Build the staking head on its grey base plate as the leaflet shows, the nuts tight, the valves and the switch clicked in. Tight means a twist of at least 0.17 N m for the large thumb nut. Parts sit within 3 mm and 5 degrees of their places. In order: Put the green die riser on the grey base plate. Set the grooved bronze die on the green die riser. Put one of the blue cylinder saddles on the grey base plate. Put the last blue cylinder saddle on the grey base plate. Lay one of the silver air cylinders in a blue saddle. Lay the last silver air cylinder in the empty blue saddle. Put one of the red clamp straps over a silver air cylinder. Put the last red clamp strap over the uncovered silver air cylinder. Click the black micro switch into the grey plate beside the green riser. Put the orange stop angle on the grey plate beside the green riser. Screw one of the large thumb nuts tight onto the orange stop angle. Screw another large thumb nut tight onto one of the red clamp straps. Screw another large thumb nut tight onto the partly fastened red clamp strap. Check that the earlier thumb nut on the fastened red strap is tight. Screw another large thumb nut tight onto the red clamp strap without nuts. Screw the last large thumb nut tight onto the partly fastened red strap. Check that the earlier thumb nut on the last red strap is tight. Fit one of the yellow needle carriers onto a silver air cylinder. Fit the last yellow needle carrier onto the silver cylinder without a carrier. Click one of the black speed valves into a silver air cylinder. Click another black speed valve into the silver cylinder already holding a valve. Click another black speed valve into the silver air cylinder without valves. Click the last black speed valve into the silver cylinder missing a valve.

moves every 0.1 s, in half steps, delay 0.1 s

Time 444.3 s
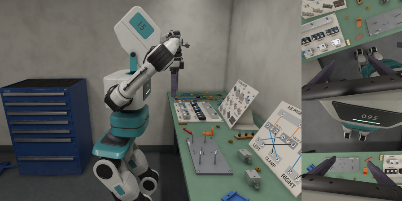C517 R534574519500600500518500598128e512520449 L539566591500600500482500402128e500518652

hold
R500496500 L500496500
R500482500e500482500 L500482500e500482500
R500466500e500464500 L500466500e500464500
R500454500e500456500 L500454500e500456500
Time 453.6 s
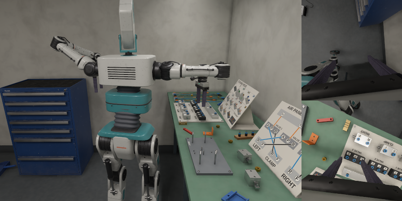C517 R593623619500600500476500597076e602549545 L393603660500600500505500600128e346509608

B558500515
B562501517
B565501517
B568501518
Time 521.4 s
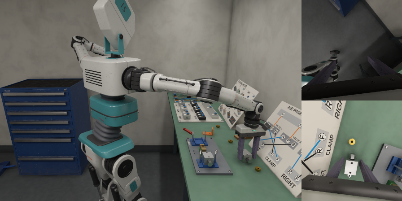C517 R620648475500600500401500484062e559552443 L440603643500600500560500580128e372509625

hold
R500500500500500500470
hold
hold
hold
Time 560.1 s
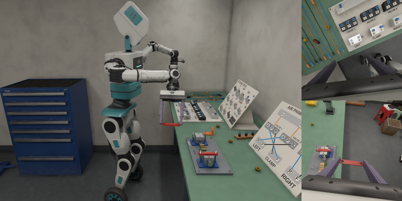C517 R529608492491583444401499515091e459547514 L551604714500600500471500404128e503522770

R601530558500490497500
R600530557499490499500
R600528557499490499500
R596530555499490499500
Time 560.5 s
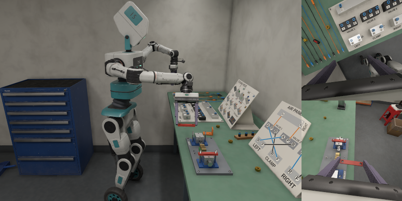C517 R551615505495583444400499508091e480551524 L551604714500600500471500404128e503522770

R583530548499492499500
R568532538499492499500
R546528523
R525522512
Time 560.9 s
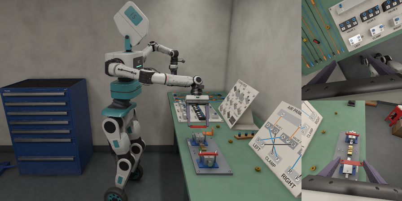C517 R568622515498582443400499502091e496555538 L552604714500600500471500404128e503522770

R510512505499498499500
hold
hold
hold
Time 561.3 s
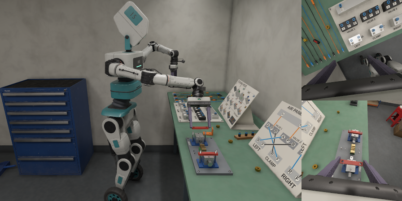C517 R570624516499582442400500501091e498557541 L551604714500600500471500404128e503522770

hold
hold
hold
R501498499
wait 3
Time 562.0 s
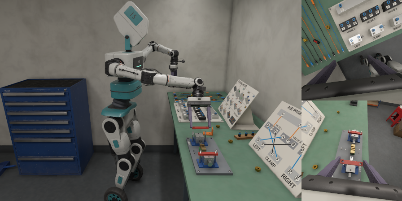C517 R570624516499582443400500501091e498557542 L551604714500600500471500404128e503522770

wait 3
R497506506
R494514508
R494520505
R499524501
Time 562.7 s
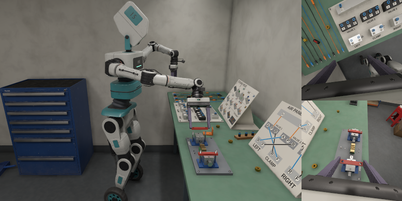C517 R570626517499582442400500501091e498557541 L551604714500600500471500404128e503522770

R500520500
R500514500
R500506500
hold
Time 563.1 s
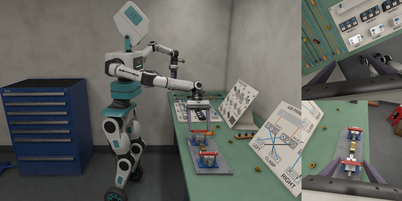C517 R570630517499582443400500501091e498559542 L551604714500600500471500404128e503522770

hold
R500512500
R500522500
R500522500
